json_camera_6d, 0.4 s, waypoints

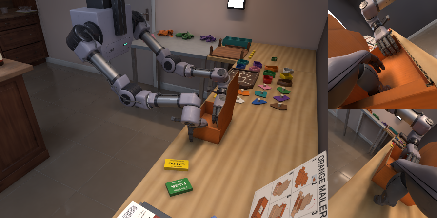R 146 128 1173, 3 81 59, 43 -54 72, 65, tips 15 15 124, 25 93 125, 5 96 125, -15 92 121, -38 94 107. L 274 58 1270, -9 98 20, 26 -17 95, 46, tips 15 -17 124, 23 -78 125, 5 -78 125, -14 -78 122, -35 -78 109. Base. Camera 1551, 0 -86 -51
{"right": {"position": [0.146, 0.128, 1.173], "rotation": [-0.902, -0.232, 0.365, 0.431, -0.539, 0.723], "gripper": 0.065, "thumb": [0.015, 0.015, 0.124], "index": [0.025, 0.093, 0.125], "middle": [0.005, 0.096, 0.125], "ring": [-0.015, 0.092, 0.121], "little": [-0.038, 0.094, 0.107]}, "left": {"position": [0.274, 0.058, 1.270], "rotation": [-0.961, -0.136, 0.243, 0.264, -0.173, 0.949], "gripper": 0.046, "thumb": [0.015, -0.017, 0.124], "index": [0.023, -0.078, 0.125], "middle": [0.005, -0.078, 0.125], "ring": [-0.014, -0.078, 0.122], "little": [-0.035, -0.078, 0.109]}, "base": [0.000, 0.000, 0.000]}

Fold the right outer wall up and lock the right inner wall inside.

{"right": {"position": [0.145, 0.128, 1.173], "rotation": [-0.901, -0.234, 0.365, 0.433, -0.540, 0.722], "gripper": 0.094, "thumb": [0.015, -0.005, 0.125], "index": [0.026, 0.106, 0.124], "middle": [0.005, 0.106, 0.126], "ring": [-0.016, 0.104, 0.122], "little": [-0.042, 0.110, 0.097]}, "left": {"position": [0.273, 0.060, 1.273], "rotation": [-0.961, -0.138, 0.241, 0.263, -0.171, 0.950], "gripper": 0.052, "thumb": [0.015, -0.011, 0.124], "index": [0.024, -0.078, 0.125], "middle": [0.005, -0.078, 0.125], "ring": [-0.014, -0.078, 0.122], "little": [-0.035, -0.079, 0.109]}, "base": [0.000, 0.000, 0.000]}
